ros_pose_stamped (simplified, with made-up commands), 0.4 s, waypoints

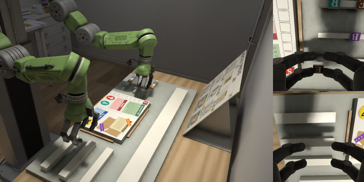R 548 -245 104, 0 0 -100, -1 100 0, 47, tips 18 -31 131, 18 32 131, -18 32 130, -18 -31 131. L 577 202 59, 0 0 -100, -2 100 0, 10, tips 19 15 129, 18 -11 128, -18 -16 131, -18 16 131. Base. Camera 946 -702 657, -35 77 -53, 90 43 5
right_pose: {position: {x: 0.5480, y: -0.2455, z: 0.1038}, orientation: {x: 0.005, y: -1.000, z: 0.000, w: 0.001}}
right_gripper: {position: 0.0469}
right_thumb: {thumb_x: 0.0181, thumb_y: -0.0313, thumb_z: 0.1311}
right_index: {index_x: 0.0184, index_y: 0.0316, index_z: 0.1306}
right_middle: {middle_x: -0.0184, middle_y: 0.0315, middle_z: 0.1304}
right_ring: {ring_x: -0.0184, ring_y: -0.0315, ring_z: 0.1305}
left_pose: {position: {x: 0.5767, y: 0.2022, z: 0.0588}, orientation: {x: -0.010, y: 1.000, z: 0.001, w: 0.000}}
left_gripper: {position: 0.0100}
left_thumb: {thumb_x: 0.0186, thumb_y: 0.0151, thumb_z: 0.1290}
left_index: {index_x: 0.0184, index_y: -0.0109, index_z: 0.1280}
left_middle: {middle_x: -0.0184, middle_y: -0.0161, middle_z: 0.1307}
left_ring: {ring_x: -0.0184, ring_y: 0.0161, ring_z: 0.1306}
base: {forward: 0.0000, left: 0.0000, turn_left: 0.000}

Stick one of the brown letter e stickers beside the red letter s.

right_pose: {position: {x: 0.5485, y: -0.2464, z: 0.1032}, orientation: {x: 0.005, y: -1.000, z: 0.000, w: 0.001}}
right_gripper: {position: 0.0473}
right_thumb: {thumb_x: 0.0177, thumb_y: -0.0313, thumb_z: 0.1303}
right_index: {index_x: 0.0184, index_y: 0.0316, index_z: 0.1307}
right_middle: {middle_x: -0.0184, middle_y: 0.0313, middle_z: 0.1303}
right_ring: {ring_x: -0.0184, ring_y: -0.0312, ring_z: 0.1304}
left_pose: {position: {x: 0.5826, y: 0.1326, z: 0.0530}, orientation: {x: -0.005, y: 1.000, z: 0.001, w: 0.000}}
left_gripper: {position: 0.0097}
left_thumb: {thumb_x: 0.0186, thumb_y: 0.0155, thumb_z: 0.1284}
left_index: {index_x: 0.0184, index_y: -0.0107, index_z: 0.1278}
left_middle: {middle_x: -0.0184, middle_y: -0.0112, middle_z: 0.1280}
left_ring: {ring_x: -0.0184, ring_y: 0.0110, ring_z: 0.1279}
base: {forward: -0.0002, left: 0.0001, turn_left: 0.000}
